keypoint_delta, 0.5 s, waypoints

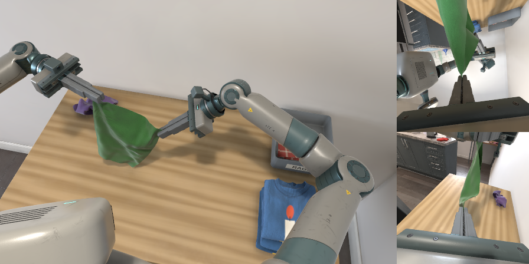R -89 733 518, -78 63 -5, -6 1 100, 2. L -248 582 525, 86 4 -51, 51 0 86, 2. Base. Camera 961, 2 81 58, 100 -2 0

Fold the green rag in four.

R515445481551549519554549510 L496527488514484537516484525 B500500500
